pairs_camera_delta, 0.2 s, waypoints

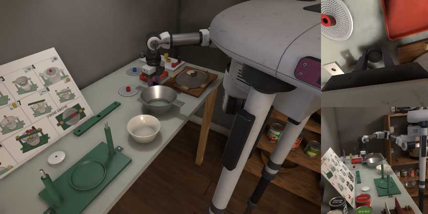R -33 -101 1009, -1 79 61, 62 -48 63, 38. Base. Camera 1360, 1 -79 -61

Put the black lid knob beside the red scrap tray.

position x=+0 y=+3 z=+2 rotation rx=-0.1 ry=+0.3 rz=+0.4 grip=-10 | base forward=+0 left=+1 turn_left=+0.0
